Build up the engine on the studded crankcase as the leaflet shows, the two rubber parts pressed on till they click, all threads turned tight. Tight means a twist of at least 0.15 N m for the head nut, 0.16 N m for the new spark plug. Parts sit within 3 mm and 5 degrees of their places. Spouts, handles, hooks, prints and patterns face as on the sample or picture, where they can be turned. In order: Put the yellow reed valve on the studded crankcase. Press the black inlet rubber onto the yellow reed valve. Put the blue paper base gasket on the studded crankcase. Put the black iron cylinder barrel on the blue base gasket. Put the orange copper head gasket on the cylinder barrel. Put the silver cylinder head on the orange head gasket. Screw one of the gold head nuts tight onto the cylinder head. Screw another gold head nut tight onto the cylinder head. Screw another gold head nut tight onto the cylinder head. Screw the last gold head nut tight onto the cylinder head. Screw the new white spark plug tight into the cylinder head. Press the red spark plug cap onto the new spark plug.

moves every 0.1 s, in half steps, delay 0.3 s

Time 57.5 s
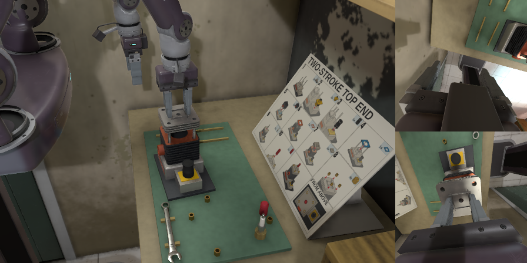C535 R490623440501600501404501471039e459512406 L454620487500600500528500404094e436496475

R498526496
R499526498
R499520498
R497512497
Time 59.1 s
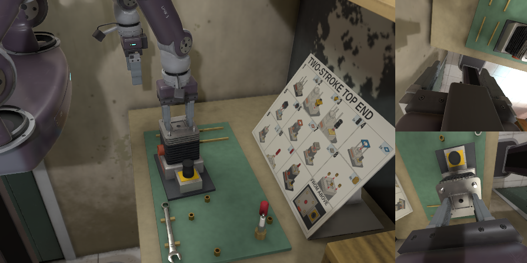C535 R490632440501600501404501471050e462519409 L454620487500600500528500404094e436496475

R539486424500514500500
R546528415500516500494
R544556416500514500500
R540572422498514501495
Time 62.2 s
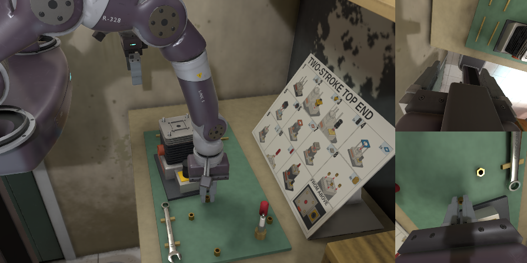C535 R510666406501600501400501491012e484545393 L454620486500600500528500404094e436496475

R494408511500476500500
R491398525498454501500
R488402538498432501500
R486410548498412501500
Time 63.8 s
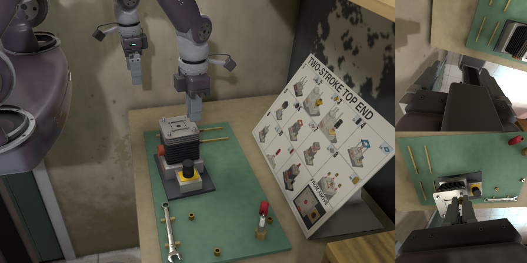C535 R501623435500600500535500406012e465514403 L454620487500600500528500404094e436496475

hold
hold
hold
hold
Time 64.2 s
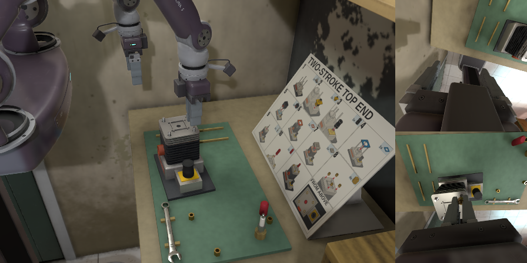C535 R501626434501600501535501406012e466516404 L454620486500600500528500404094e436496475

hold
R498498496
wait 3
R498502496
R498506496
R498510496
R499512498
R499514498
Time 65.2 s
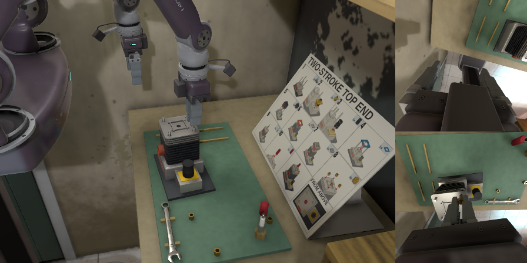C535 R501626434501600501535500406012e466516404 L454620486500600500528500404094e436496475

R499512498500506500500
R498506496500534500500
R499504498500568500500
R499504498500594500500
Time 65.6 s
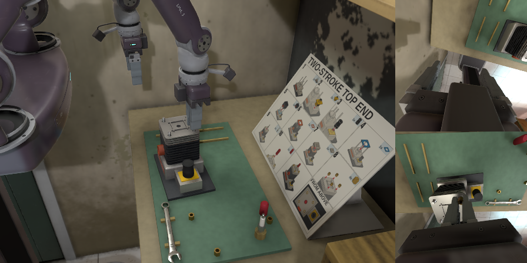C535 R501629434501600501535500406012e467518405 L454620486500600500528500404094e436496475

R499504498499608498500
R499504498500614500500
R498504496500616500500
R498504496500616500500
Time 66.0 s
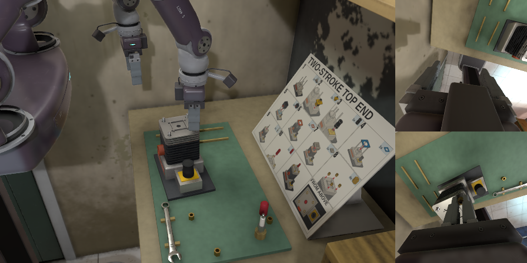C535 R501630434500600501493501400012e467519405 L454620486500600500528500404094e436496475

R498504496500616500500
R498504496500616500500
R498502496500616500500
R498502496500616500500
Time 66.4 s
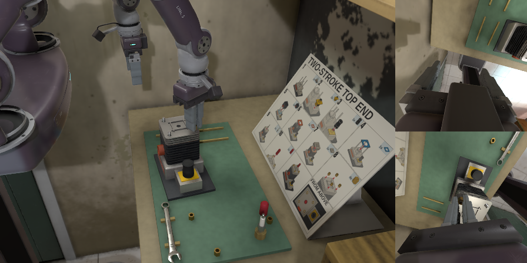C535 R501630434501600501421501439012e467519405 L454620487500600500528500404094e436496475

R498502496500614500500
R498502496500616500500
R498502496500616500500
R497502497500616500500
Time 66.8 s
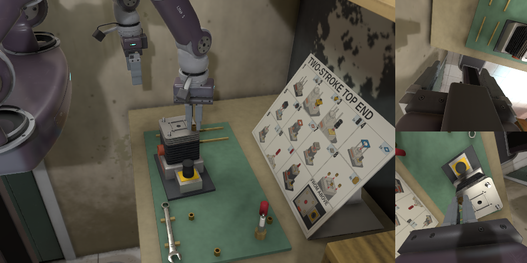C535 R501630434501600501402501518012e467519405 L454620487500600500528500404094e436496475

R497502497500616500500
R497502497500616500500
R497502497500616500500
R497502497500616500500
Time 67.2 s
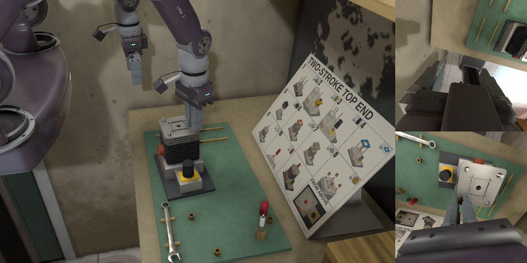C535 R501630434501600501448500586012e467519405 L454620487500600500528500404094e436496475

R497502497500614500500
R497502497500614500500
R497502497500616500500
R497502497500616500500
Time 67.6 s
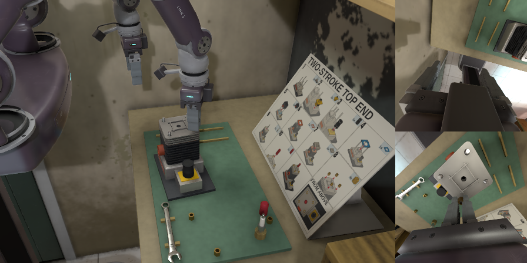C535 R501630434501600501530499596012e467519405 L454620486500600500528500404094e436496475

R497502499500616500500
R497502499500616500500
R497502499500612500500
R497502499500592500500
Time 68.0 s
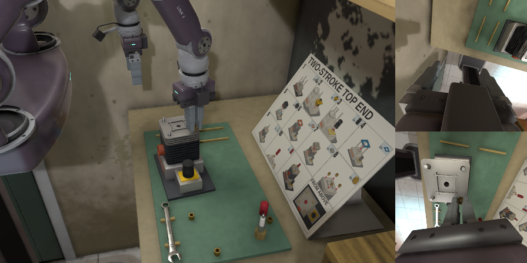C535 R501630434501600500591499542012e467519405 L454620486500600500528500404094e436496475

R497502499500568500500
R497502499500538500500
hold
hold
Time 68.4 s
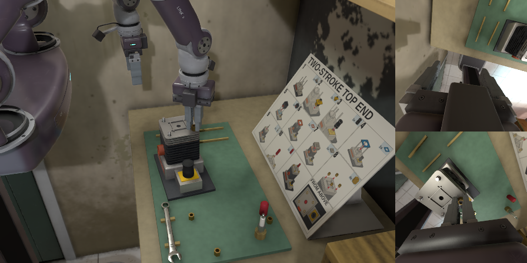C535 R501630434500600500594500466012e467519405 L454620486500600500528500404094e436496475

hold
R499502498500500500510
R499502498500500500509
hold
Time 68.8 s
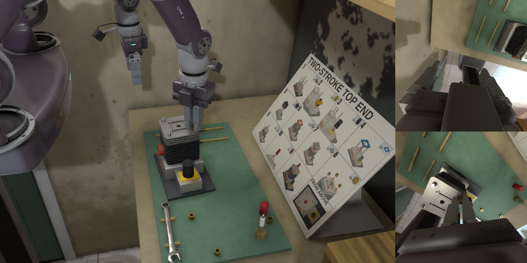C535 R501630434500600500587500451012e467519405 L454620486500600500528500404094e436496475

hold
R497496497500480500500
R497496497500446500500
R497498499500416500500
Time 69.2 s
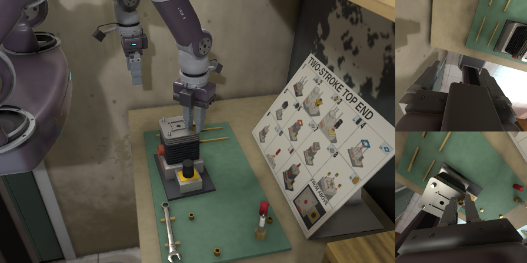C535 R501630434500600500587500451021e468519405 L454620487500600500528500404094e436496475

R499498498500398500500
R499498498500388500500
R499498498500384500500
R498498496500384500500
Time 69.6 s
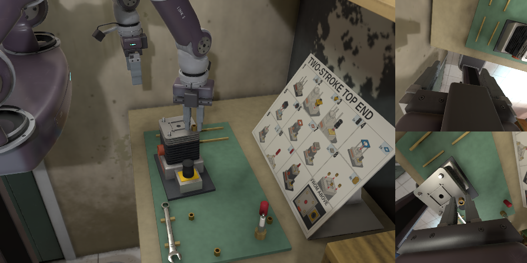C535 R501630434500600500600500494021e467519405 L454620486500600500528500404094e436496475

R498498496500384500500
R499498498501384502500
R497498499501384502500
R499498498500384500500
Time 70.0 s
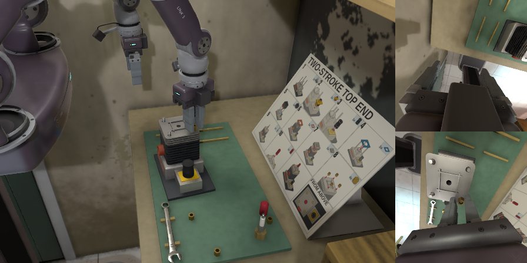C535 R501630434501600500571499571021e467519405 L454620487500600500528500404094e436496475

R499498498500384500500
R497498499500384500500
R497498497500384500500
R498498496500384500500
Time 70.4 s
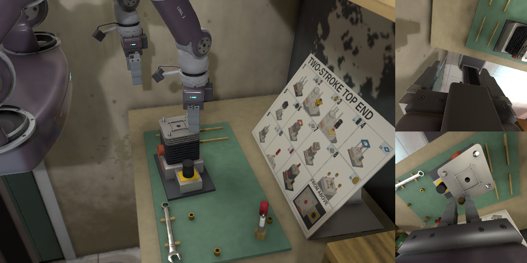C535 R501630434501600500493500600021e467519405 L454620486500600500528500404094e436496475

R499500498500384500500
R499500498500384500500
R499498498500384500500
R499496498500384500500
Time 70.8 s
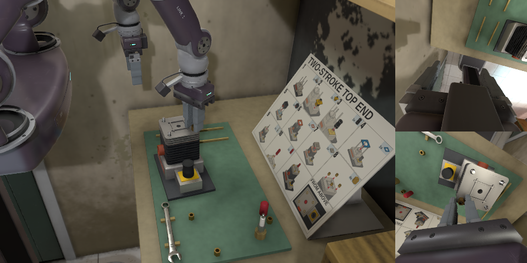C535 R501630434501600500420500560021e467519405 L454620486500600500528500404094e436496475

R498498496500384500500
R498498496500386500500
R497498499500384500500
R497498499500384500500
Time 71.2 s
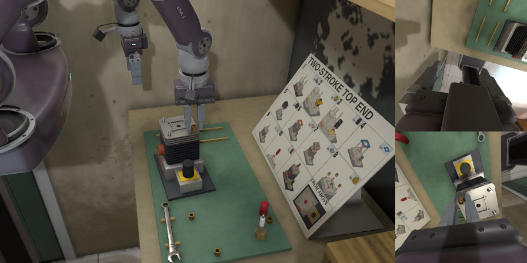C535 R501630434501600501402501479021e467519405 L454620486500600500528500404094e436496475

R499498498500384500500
R498498496500398500500
R498498496502420499500
R497498499502448499486
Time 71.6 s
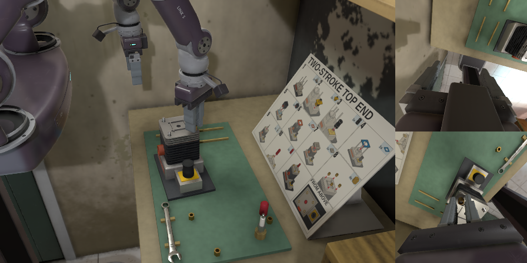C535 R501630434500600500452500413021e467519405 L454620486500600500528500404094e436496475

hold
R499500498500494500500
R498500496500500500500
R498500496500520500500
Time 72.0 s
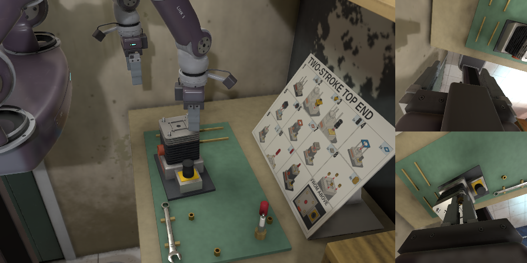C535 R501630434501600501501501400013e467519405 L454620486500600500528500404094e436496475

R498500496500554500500
R498500496500584500500
R498500496500604500500
R498500496500612500500
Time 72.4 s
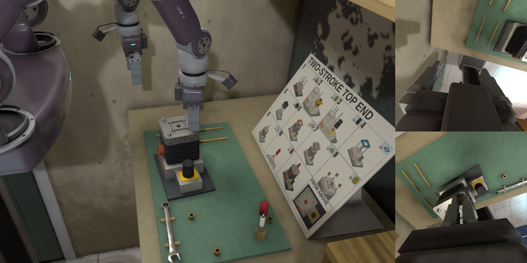C535 R501630434501600501491501400012e467519405 L454620487500600500528500404094e436496475

R498500496500614500500
R498500496500616500500
R498500496500616500500
R498500496500616500500
